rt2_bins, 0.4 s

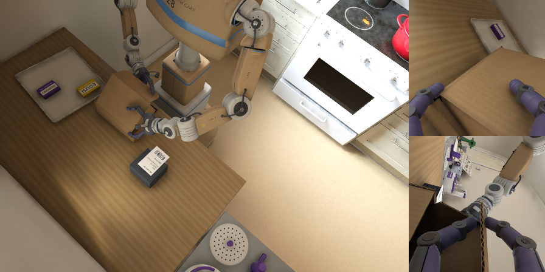R 308 49 168, 44 89 14, -29 -1 96, 9, tips 0 -9 144, 0 17 148. L 449 62 131, 22 -80 -56, -54 -57 62, 91, tips 0 54 146, 0 -54 146. Base. Camera 828 541 1286, -42 -16 -89, -63 76 16

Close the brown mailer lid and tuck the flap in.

0 131 128 118 125 186 117 173 128 116 129 128 140 127 127 128 128 128 128 128 78 128 128 128 128 128 128 128 128 128
